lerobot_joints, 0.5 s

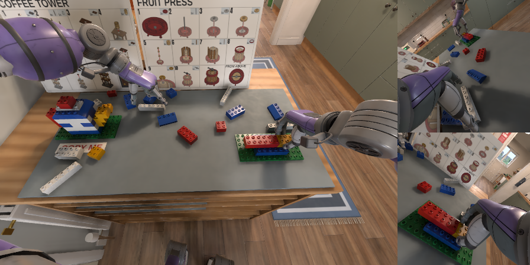R joints 94 63 -82 130 44 -65 57, 459 -158 53, 1 0 -100, 95 30 1, 27, tips 15 25 124, 23 67 125, 7 68 125, -10 43 56. L joints 110 66 -97 85 124 -60 -70, 503 294 45, -1 0 -100, -24 97 0, 71, tips 15 12 123, 16 -104 124, 6 -44 74, -10 -40 66. Torso joints 424. Base. Head 15 55. Camera 158 19 435, 55 15 -82, 26 -96 0
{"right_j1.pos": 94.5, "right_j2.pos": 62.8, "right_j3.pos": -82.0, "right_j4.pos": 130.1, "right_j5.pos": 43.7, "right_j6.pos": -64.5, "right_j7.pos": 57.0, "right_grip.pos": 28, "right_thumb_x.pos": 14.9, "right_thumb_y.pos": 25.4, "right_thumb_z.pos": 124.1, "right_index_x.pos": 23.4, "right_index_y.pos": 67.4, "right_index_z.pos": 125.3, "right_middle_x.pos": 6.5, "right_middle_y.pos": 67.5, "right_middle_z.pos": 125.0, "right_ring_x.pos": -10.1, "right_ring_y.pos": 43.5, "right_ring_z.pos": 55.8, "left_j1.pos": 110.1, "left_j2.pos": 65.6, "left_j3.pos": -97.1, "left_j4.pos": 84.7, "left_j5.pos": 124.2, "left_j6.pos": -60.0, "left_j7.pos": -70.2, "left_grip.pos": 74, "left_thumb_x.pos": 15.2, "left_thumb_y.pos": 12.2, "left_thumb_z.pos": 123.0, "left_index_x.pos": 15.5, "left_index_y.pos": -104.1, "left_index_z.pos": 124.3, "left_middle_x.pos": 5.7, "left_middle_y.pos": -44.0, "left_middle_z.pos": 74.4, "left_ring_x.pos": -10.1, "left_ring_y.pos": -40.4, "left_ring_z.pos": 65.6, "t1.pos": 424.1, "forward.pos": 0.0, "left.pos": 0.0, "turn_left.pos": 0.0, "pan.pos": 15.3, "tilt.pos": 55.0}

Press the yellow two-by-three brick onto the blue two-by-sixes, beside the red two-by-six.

{"right_j1.pos": 95.1, "right_j2.pos": 62.9, "right_j3.pos": -82.8, "right_j4.pos": 130.1, "right_j5.pos": 44.0, "right_j6.pos": -64.4, "right_j7.pos": 57.1, "right_grip.pos": 41, "right_thumb_x.pos": 14.8, "right_thumb_y.pos": 17.7, "right_thumb_z.pos": 124.2, "right_index_x.pos": 22.8, "right_index_y.pos": 75.2, "right_index_z.pos": 125.5, "right_middle_x.pos": 6.7, "right_middle_y.pos": 75.2, "right_middle_z.pos": 125.1, "right_ring_x.pos": -10.1, "right_ring_y.pos": 41.5, "right_ring_z.pos": 59.8, "left_j1.pos": 108.1, "left_j2.pos": 65.0, "left_j3.pos": -97.3, "left_j4.pos": 83.6, "left_j5.pos": 124.5, "left_j6.pos": -58.5, "left_j7.pos": -72.0, "left_grip.pos": 67, "left_thumb_x.pos": 15.2, "left_thumb_y.pos": 7.2, "left_thumb_z.pos": 124.0, "left_index_x.pos": 15.5, "left_index_y.pos": -99.1, "left_index_z.pos": 125.3, "left_middle_x.pos": 5.7, "left_middle_y.pos": -44.0, "left_middle_z.pos": 74.2, "left_ring_x.pos": -10.1, "left_ring_y.pos": -40.7, "left_ring_z.pos": 65.2, "t1.pos": 423.9, "forward.pos": 0.0, "left.pos": -0.1, "turn_left.pos": 0.0, "pan.pos": 15.2, "tilt.pos": 55.0}
